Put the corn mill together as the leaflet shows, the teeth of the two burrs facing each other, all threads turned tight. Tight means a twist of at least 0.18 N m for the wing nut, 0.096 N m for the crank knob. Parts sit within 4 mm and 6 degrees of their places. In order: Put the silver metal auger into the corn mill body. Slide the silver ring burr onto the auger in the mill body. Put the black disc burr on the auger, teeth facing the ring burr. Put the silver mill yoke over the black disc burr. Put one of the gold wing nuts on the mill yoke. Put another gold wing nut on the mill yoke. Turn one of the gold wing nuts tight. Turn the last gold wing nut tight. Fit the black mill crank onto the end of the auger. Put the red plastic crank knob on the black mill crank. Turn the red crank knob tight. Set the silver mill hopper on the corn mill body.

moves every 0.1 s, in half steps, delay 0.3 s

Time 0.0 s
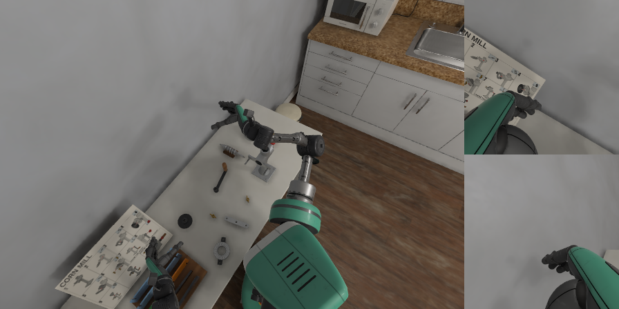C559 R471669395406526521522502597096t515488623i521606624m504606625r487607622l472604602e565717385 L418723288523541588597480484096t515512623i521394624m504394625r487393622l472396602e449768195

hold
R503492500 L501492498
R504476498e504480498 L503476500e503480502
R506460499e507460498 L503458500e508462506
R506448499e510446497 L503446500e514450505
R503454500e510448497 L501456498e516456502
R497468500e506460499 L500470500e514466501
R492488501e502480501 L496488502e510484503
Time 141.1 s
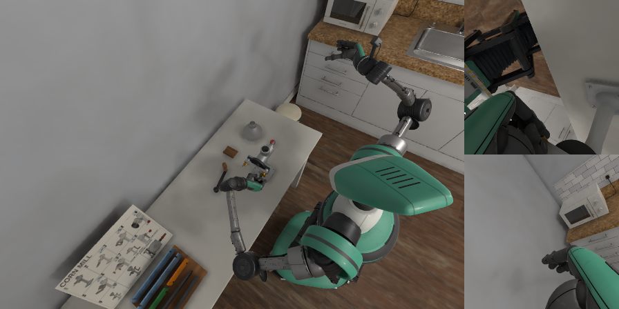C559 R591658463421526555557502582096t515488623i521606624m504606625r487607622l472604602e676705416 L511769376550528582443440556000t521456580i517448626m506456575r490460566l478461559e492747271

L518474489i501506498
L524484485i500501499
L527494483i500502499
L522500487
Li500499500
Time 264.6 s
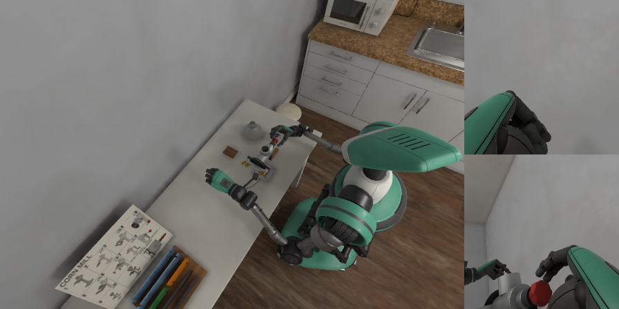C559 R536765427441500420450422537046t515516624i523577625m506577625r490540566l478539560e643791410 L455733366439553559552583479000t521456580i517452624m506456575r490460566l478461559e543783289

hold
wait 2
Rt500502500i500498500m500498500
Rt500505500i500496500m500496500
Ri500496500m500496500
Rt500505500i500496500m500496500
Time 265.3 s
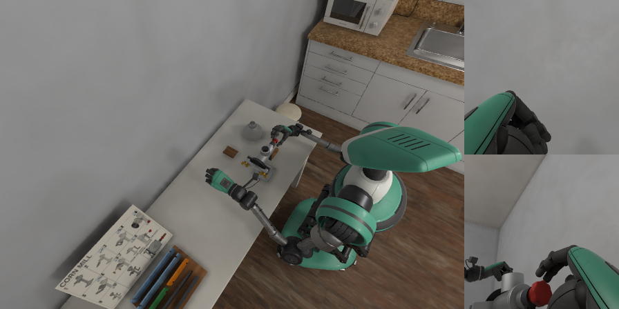C559 R536765427440500420460413529046t515516624i523577625m506577625r490540566l478539560e639790412 L455733366439553559552583479000t521456580i517452624m506456575r490460566l478461559e543783289

Rt500504500i500496500m500496500
Rt500504500i500496500m500496500
Rt500504500i500496500m500496500
Rt500504500i500496500m500501500
Rt500504500i500496500
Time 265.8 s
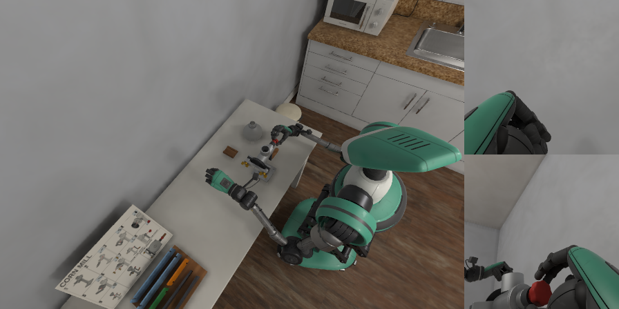C559 R535765427440500420460413529033t515523624i523571625m506571625r490540566l478539560e640790412 L455733366439553559552583479000t521456580i517452624m506456575r490460566l478461559e543783289

Rt499500500i500496500
Rt500503499i500499500m500498500
Rt500511498i500496499m500494499r500500498l501500498
Rt501518495i499493498m500491498r500500497
Rt502520494i499491497m499491497l501501497
Rt501516496i499492498r500500497l501501497
Rr500500497
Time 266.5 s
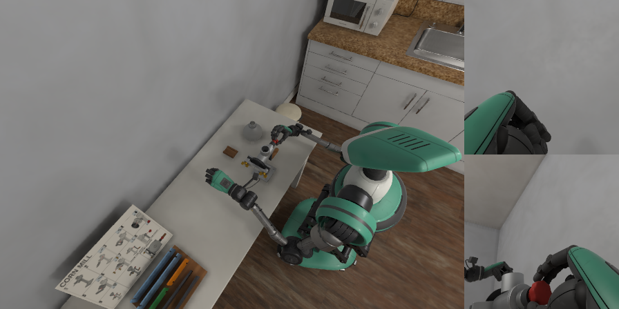C559 R536765427441500420460413529028t515526624i524567625m506571625r490540566l478539559e640790412 L455733366439553559552583479000t521456580i517452624m506456575r490460566l478461559e543783289

Rl500500498
Rr500500497l500500498
hold
Rr500501497l500501498
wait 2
R500500500493500490500r500501498l500501498
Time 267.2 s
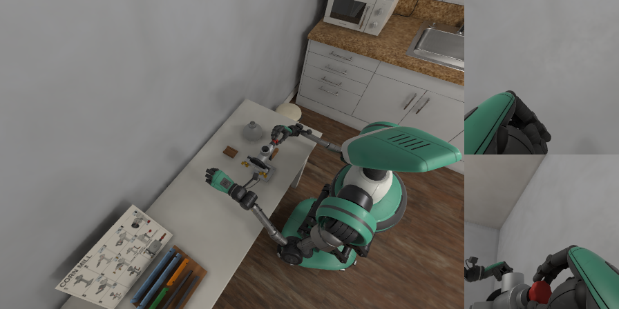C559 R536765427441500420460413529025t516527624i524566625m506570625r490540560l479540554e640790412 L455733366439553559552583479000t521456580i517452624m506456575r490460566l478461559e543783289

R500500500478500466500
R500500500462500447500
R500500500456500438500t501517495r500501499
R500502500456500438500t501519494i498491497m500490497
R500502500458500436500t501521493i498489497m500489497r500502499
R501502498458500436500t501521493m500488496
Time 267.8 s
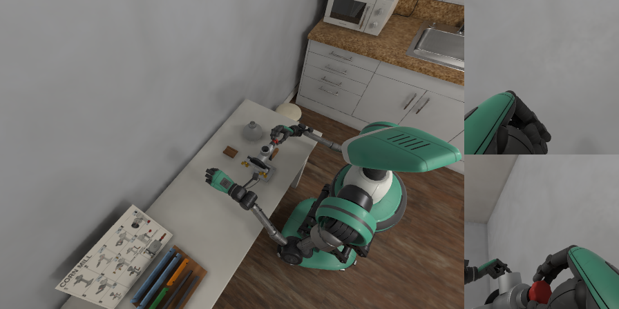C559 R536765427441500419445427540025t516528624i524566625m506570625r490541557l478542551e646790413 L455733366439553559552583479000t521456580i517452624m506456575r490460566l478461559e543783289

R501504498458500436500
R501504498456500438500i498488496m500487496
R501504498458500436500
R502504497458498436500
R503504500458498436500
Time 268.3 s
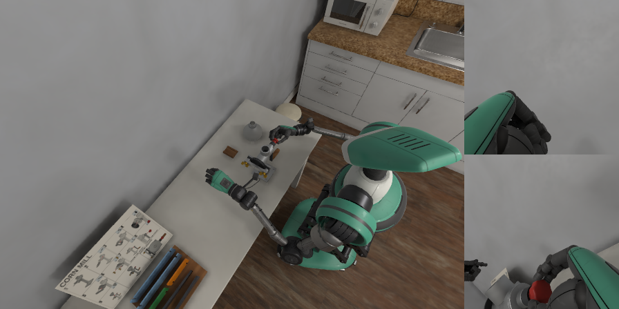C559 R535764427441500419420484558025t516529624i524567625m506571625r490543556l478542551e664779429 L455733366439553559552583479000t521456580i517452624m506456575r490460566l478461559e543783289

R503504500458498436500
R503502500459500435500
R504502501457500433500
R506502499457500433500
R504502498458498436500
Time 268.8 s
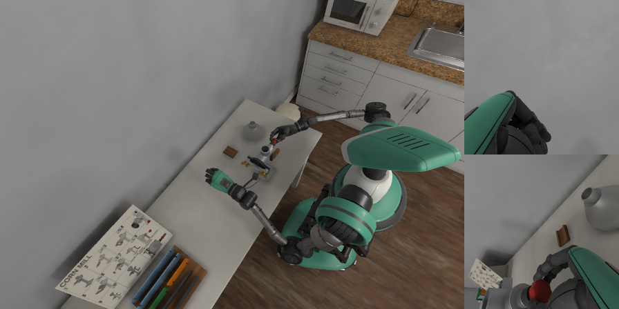C559 R535764427441499420428546552025t516529624i524567625m506570625r490543556l478542551e666749454 L455733366439553559552583479000t521456580i517452624m506456575r490460566l478461559e543783289

R503502500458498436500
R504502498465498447500
R506500499480498470500
R507500498
hold
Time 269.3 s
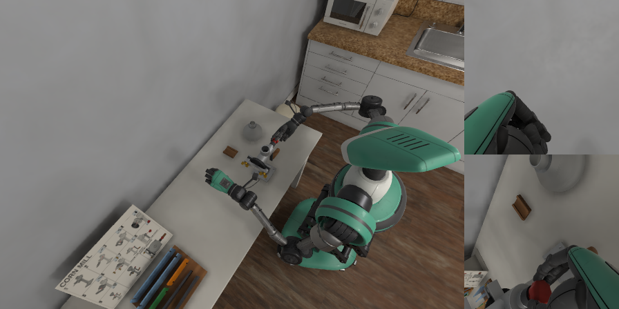C559 R534764428439499421462588529025t517529624i524567625m506570625r490543556l478542551e658744458 L454733366439553559552583479000t521456580i517452624m506456575r490460566l478461559e543783289

hold
R503498500500500500500
hold
hold
hold
Rt499514496i499492498m500492497
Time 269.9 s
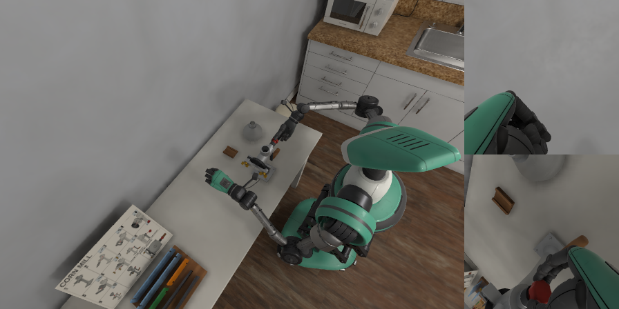C559 R534764428439500421479596516025t517528624i524566625m506570625r490543556l478542551e655744458 L454733366439553559552583479000t521456580i517452624m506456575r490460566l478461559e543783289

Rt500503500i500498500m500498500
Rt500499500i500501500m500501500
Rt500499500i500502500m500501500
Rt500499500i499502500m500502500
Rt500498500i500502500m500502500
Rt499492500i499507500m500506500r500499502l500499501
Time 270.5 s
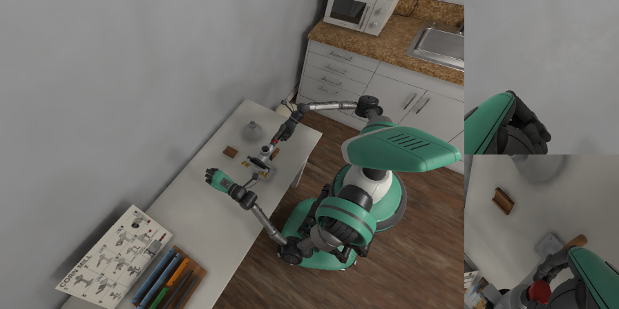C559 R534764428439500421479596516027t517527625i524567625m506571626r490543556l478542551e655744458 L455733366439553559552583479000t521456580i517452624m506456575r490460566l478461559e543783289

Rt499490500i500510500m500507500r500496504l501497503
Rt499492500i499508500m500504500r500499505l501498505
Ri500503500m500500499r500499503
Ri500499500m500499500r500500506l500500502
Rm500499500l500501503
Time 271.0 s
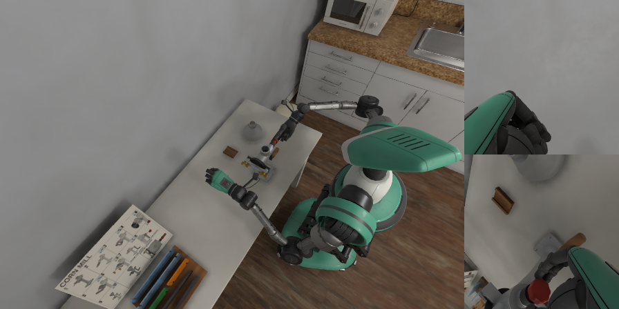C559 R535764428439500421479596516041t516520625i524575625m506577626r490542557l478540552e655744458 L455733366439553559552583479000t521456580i517452624m506456575r490460566l478461559e543783289

R500500500503498502500r500499505
R504506498508496509500l500500503
R505508496516494519500
R504506498520496527500
R503502500521498533500
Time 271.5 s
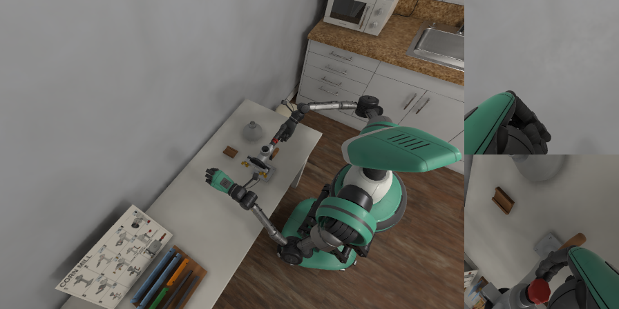C559 R534764428439500421479596516046t515516625i524577625m506578625r490540565l478540557e655744458 L455733366439553559552583479000t521456580i517452624m506456575r490460566l478461559e543783289

R501500498522500534500
R501500498522500534500
R500498500522500534500
R502500501522500534500
R500500500523500532500
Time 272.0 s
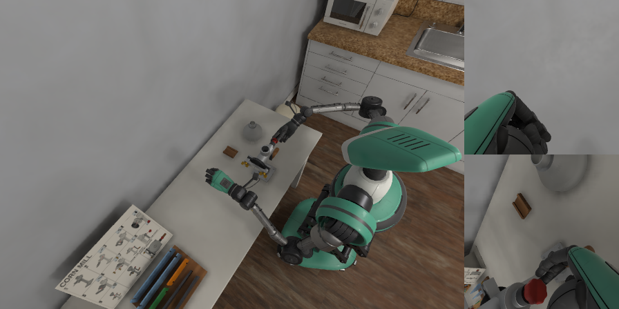C559 R535765427442501419457585531046t515516625i524577625m506577625r490540566l478539559e660745457 L455733366439553559552583479000t521456580i517452624m506456575r490460566l478461559e543783289

R500498500521502533500
R501498498521500533500
R501500498522500534500
R501500498522500534500
R498500499522500534500
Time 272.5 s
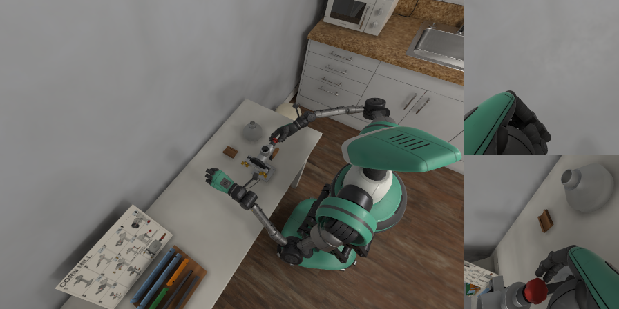C559 R535765427442501419436561547046t515516625i524577625m506577625r490540566l478539559e664747455 L455733366439553559552583479000t521456580i517452624m506456575r490460566l478461559e543783289

R498498499522500534500
R498498499522500534500
R501500498522500534500
R500500500522500534500
R501500498522500534500
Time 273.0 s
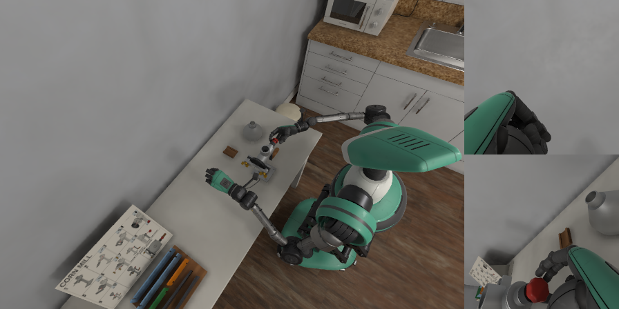C559 R535765427442500419423531556046t515516625i524577625m506577625r490540566l478539559e667756450 L455733366439553559552583479000t521456580i517452624m506456575r490460566l478461559e543783289

R500498500522500534500
R500500500524500535500
R500498500524500535500
R501500498522500534500
R500500497523500532500e469536447
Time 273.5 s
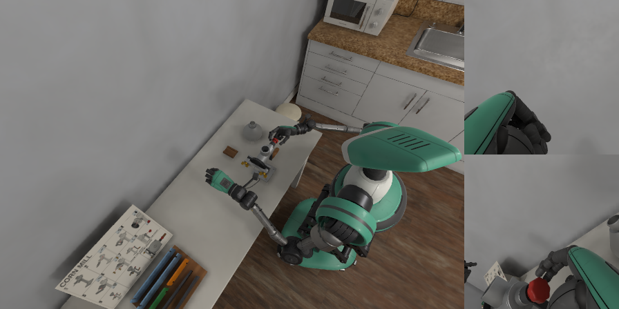C559 R535765427442500419419496558046t515516625i524577625m506577625r490540566l478539559e666774435 L455733366439553559552583479000t521456580i517452624m506456575r490460566l478461559e543783289

R498500499523500532500
R500498500522500534500
R500500500522500534500
R501498498522500534500
R500498500522500534500
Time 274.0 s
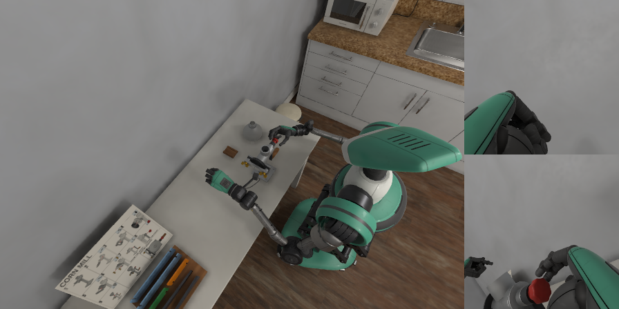C559 R536765427441501419425462554046t515516625i524577625m506577625r490540566l478539559e658786420 L455733366439553559552583479000t521456580i517452624m506456575r490460566l478461559e543783289

R500498500522500534500
R498500499523500532500
R500500500523500532500
R500500500522500534500e463500503
R500500500520498530500
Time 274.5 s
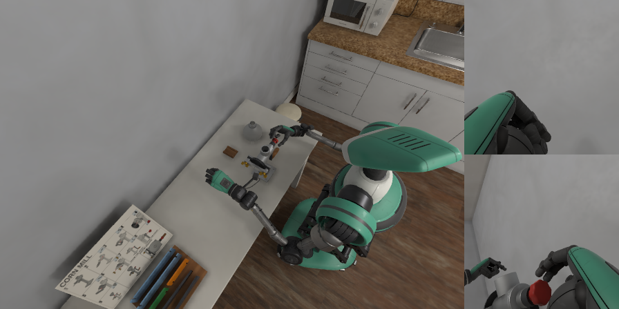C559 R536765427441500419440432543046t515516625i524577625m506577625r490540566l478539559e647790412 L455733366439553559552583479000t521456580i517452624m506456575r490460566l478461559e543783289

R500500500513498517500
R500498500505500506500
hold
hold
Rt500501500i500499500m500499500
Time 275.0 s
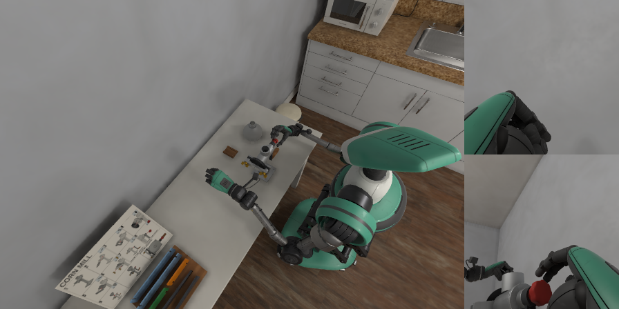C559 R536765427441500419459414529046t515516625i524577625m506577625r490540566l478539559e639790412 L455733366439553559552583479000t521456580i517452624m506456575r490460566l478461559e543783289

Rt500505500i500495500m500495500
Rm500495500
Rt499505500i500495500m500495500
Rt499505500i500495500m500495500
Rt500505500i500495500m500495500
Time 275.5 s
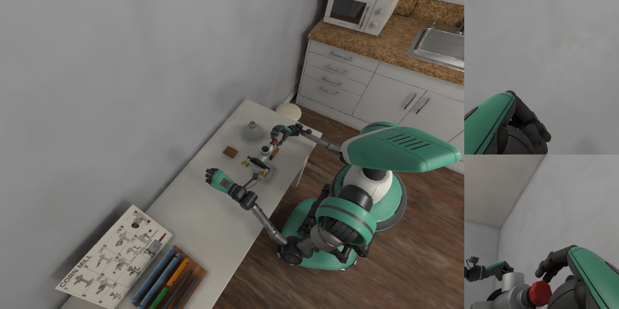C559 R536765427441501419460413529041t516518625i524575625m506575625r490540566l478539559e639790412 L455733366439553559552583479000t521456580i517452624m506456575r490460566l478461559e543783289

Rt500505500i500495500m500499500
Rt500505500i500495500
Rt500505500i500495500
Rt500506498i500497499m500496498
Rt501514496i499494498m500491497r500500497l501500498
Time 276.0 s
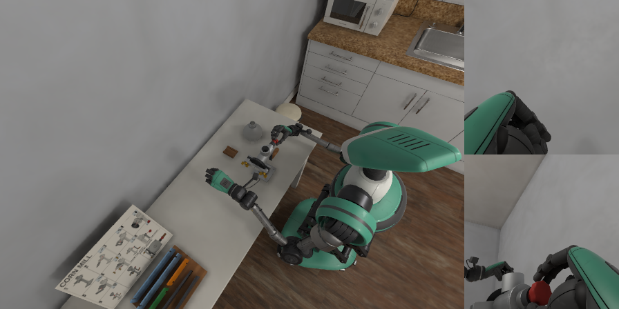C559 R536765427441501419460413529029t515525625i524567626m506571626r490540566l478539559e639790412 L455733366439553559552583479000t521456580i517452624m506456575r490460566l478461559e543783289

Rt502516495i498492497m499490497
Rl501501497
Rr500500497
Rt501515496l500500498
Rr500500497l500500498
hold
Rr500500497l500501498
hold
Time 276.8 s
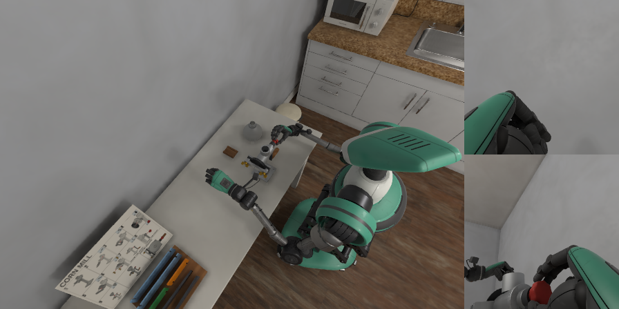C559 R536765427441501419460413529025t515527624i523566625m506570625r491540562l479540555e639790412 L455733366439553559552583479000t521456580i517452624m506456575r490460566l478461559e543783289

hold
R500500500495500494500t500515496r499501498l500501498
R500500500480500470500
R500500500465500449500t500516495
R502502501458500439500t500517495i499492498m500491497r500501499
R502502501458500436500t501519494i499490497m500489496l500500499
R500504500458500436500t501521493i499489497m500487496r500502499
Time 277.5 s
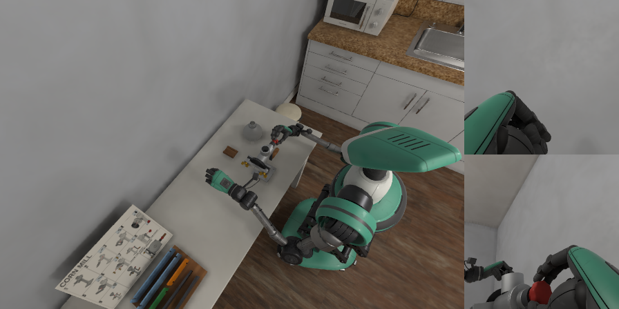C559 R536765427441500419453418533025t515527624i523566625m506569625r490540557l478542552e641791412 L455733366439553559552583479000t521456580i517452624m506456575r490460566l478461559e543783289

R500504500458500436500i498488497
R501504498458500436500
R501504498458500436500
R502504497458500436500
R502504497456500435500
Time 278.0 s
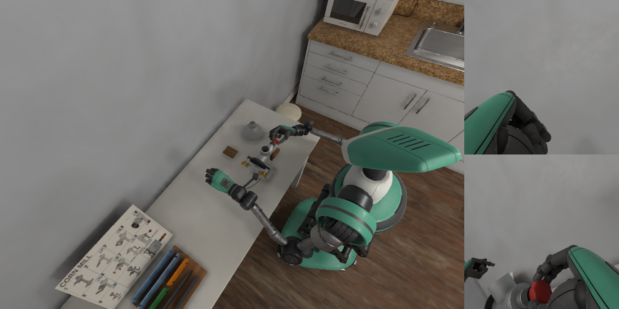C559 R535764427442500419423468555025t515529624i524566625m506570625r490542556l478542551e659785422 L455733366439553559552583479000t521456580i517452624m506456575r490460566l478461559e543783289

R504504498457500433500
R503504500457500433500
R503504500459498435500
R503504500458498436500
R504502498456500435500
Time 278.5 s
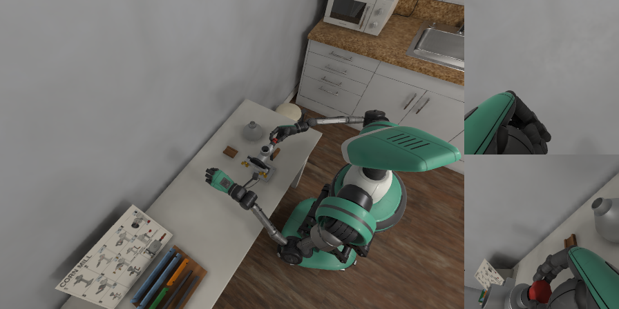C559 R535764427441499419424532556025t516529624i524567626m506570625r490542556l478542551e667757449 L455733366439553559552583479000t521456580i517452624m506456575r490460566l478461559e543783289

R504502498457500433500
R504502498459498435500
R504500498463498443500
R505500496476498465500
hold
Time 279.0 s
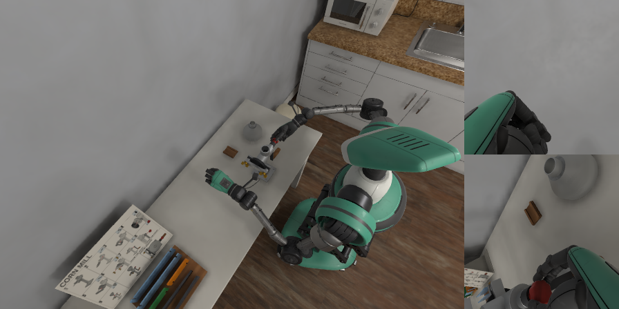C559 R534764428440500420456583533025t516529624i524566626m506570626r490542556l478542551e660747456 L455733366439553559552583479000t521456580i517452624m506456575r490460566l478461559e543783289

R506500495498498496500
hold
hold
hold
R506500495486498482500
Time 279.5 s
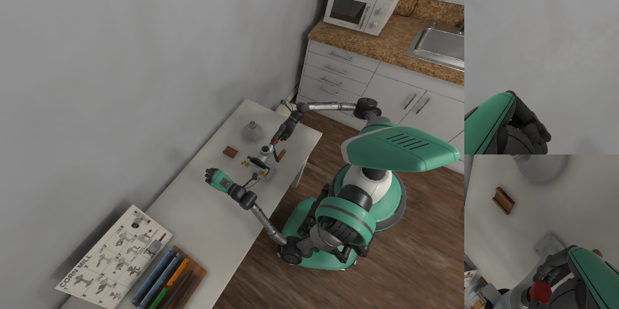C559 R534764428440501420479596517025t515528624i524566626m506570626r490542556l478542551e654747458 L454733366439553559552583479000t521456580i517452624m506456575r490460566l478461559e543783289

R505500496471498459500
R505500496460498443500
R505498496456498438500
R504498495455498437500
R504496495455498437500
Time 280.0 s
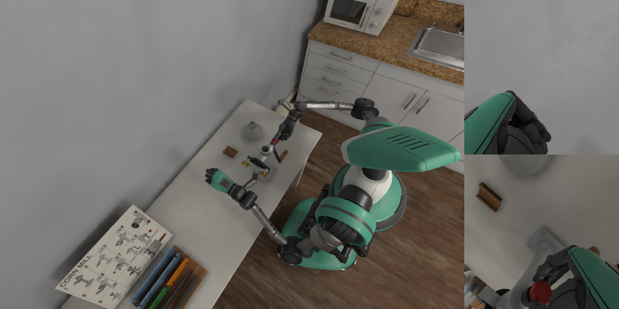C559 R534764428440501420495600504025t513528624i524566626m506570626r490542556l478542551e651747458 L454733366439553559552583479000t521456580i517452624m506456575r490460566l478461559e543783289

R506494495467498453500t507521494
R506494495482498477500
hold
Rt508520494m499485495
hold
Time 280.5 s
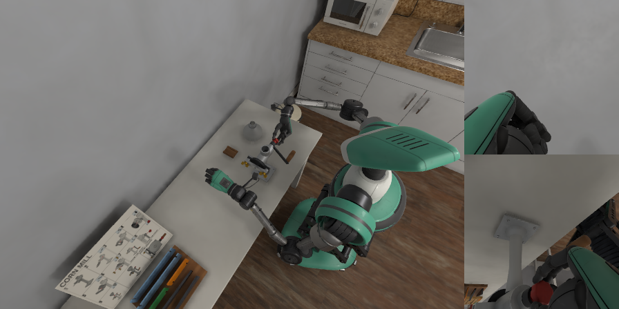C559 R534765428440501420539588472024t511529624i524564625m506571626r490542556l478542551e636748457 L454733367439553559552583479000t521456580i517452624m506456575r490460566l478461559e543783289

hold
hold
R506492492504498505500
R505494494518498526500
R504494495532498548500
R504496495540498560500
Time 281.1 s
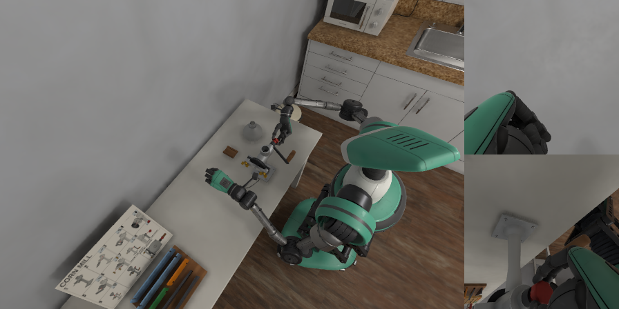C559 R534765428440501420540587471024t513529624i524564625m506571626r490542556l478542551e636748457 L454733366439553559552583479000t521456580i517452624m506456575r490460566l478461559e543783289

R504498495542498561500
R504498495542498561500
R502498497542498561500
R502498497544498562500
R502498497540498554500
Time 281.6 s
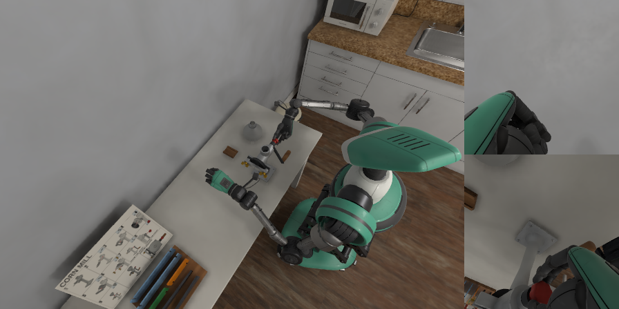C559 R534764428440500420505600497024t516528624i524564625m506569626r490542556l478542551e646749458 L455733366439553559552583479000t521456580i517452624m506456575r490460566l478461559e543783289

R501500498525500533500
R501500498t499521493i498490496m501489495
hold
hold
Rt497521494m500489496
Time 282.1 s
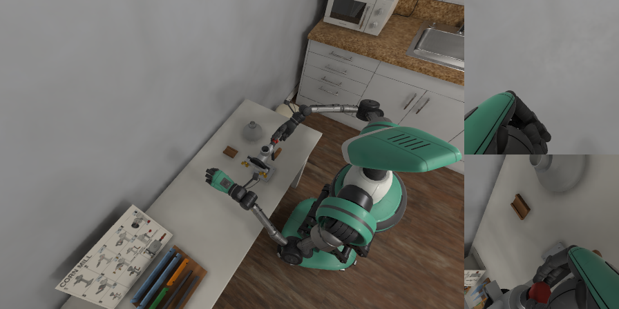C559 R534764428441500420462588529023t519528624i523564625m505568626r490542556l478542551e657749456 L455733366439553559552583479000t521456580i517452624m506456575r490460566l478461559e543783289

hold
hold
hold
Rt497521493i499490497
R501500498507500508500
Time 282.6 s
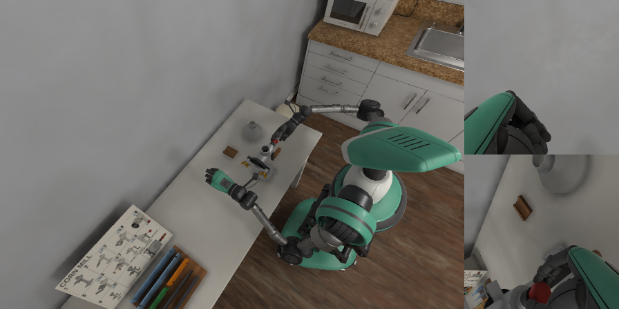C559 R534764428440500420461587529024t518528624i523564625m507568625r490542556l478542551e658749456 L455733366439553559552583479000t521456580i517452624m506456575r490460566l478461559e543783289

R501500498514500518500
R501502498515500521500
Rt496521493
hold
hold
